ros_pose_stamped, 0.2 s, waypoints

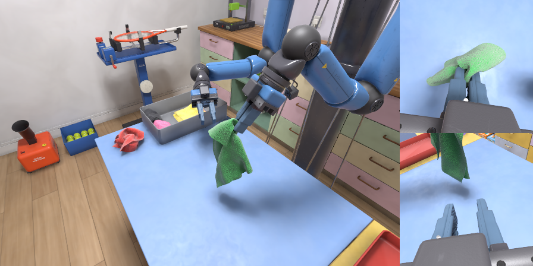R 487 -111 175, 41 83 -38, 90 -44 0, 29. L 527 81 278, 51 -19 -84, -34 -94 0, 8. Base. Camera 850 402 607, -42 -66 -62, -83 56 -3
right_pose: {position: {x: 0.4866, y: -0.1110, z: 0.1753}, orientation: {x: -0.705, y: -0.438, z: -0.474, w: 0.294}}
right_gripper: {position: 0.0292}
left_pose: {position: {x: 0.5269, y: 0.0806, z: 0.2784}, orientation: {x: 0.944, y: -0.166, z: 0.282, w: 0.050}}
left_gripper: {position: 0.0077}
base: {forward: 0.0000, left: 0.0000, turn_left: 0.000}

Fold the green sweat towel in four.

right_pose: {position: {x: 0.4865, y: -0.0964, z: 0.1780}, orientation: {x: -0.687, y: -0.425, z: -0.500, w: 0.311}}
left_pose: {position: {x: 0.5278, y: 0.0789, z: 0.2836}, orientation: {x: 0.947, y: -0.139, z: 0.287, w: 0.040}}
left_gripper: {position: 0.0040}
